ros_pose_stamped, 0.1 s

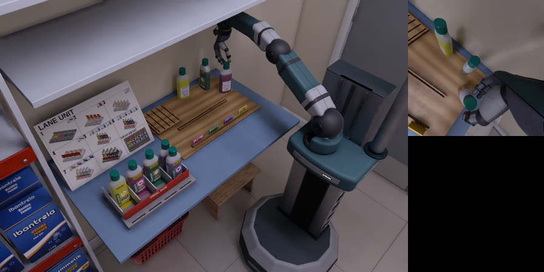R -29 -624 1058, 5 60 -80, -6 -79 -60, 43, tips 15 18 124, 21 76 126, 4 76 125. Base. Camera 1033 350 2022, -47 -50 -72, -73 68 1
pose: {position: {x: -0.0294, y: -0.6237, z: 1.0575}, orientation: {x: -0.947, y: 0.036, z: -0.012, w: 0.318}}
gripper: {position: 0.0429}
thumb: {thumb_x: 0.0152, thumb_y: 0.0177, thumb_z: 0.1245}
index: {index_x: 0.0210, index_y: 0.0756, index_z: 0.1256}
middle: {middle_x: 0.0038, middle_y: 0.0756, middle_z: 0.1253}
base: {forward: 0.0000, left: 0.0000, turn_left: 0.000}

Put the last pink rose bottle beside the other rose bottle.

pose: {position: {x: -0.0301, y: -0.6246, z: 1.0374}, orientation: {x: -0.947, y: 0.036, z: -0.012, w: 0.318}}
gripper: {position: 0.0352}
thumb: {thumb_x: 0.0152, thumb_y: 0.0217, thumb_z: 0.1245}
index: {index_x: 0.0210, index_y: 0.0696, index_z: 0.1256}
middle: {middle_x: 0.0038, middle_y: 0.0706, middle_z: 0.1253}
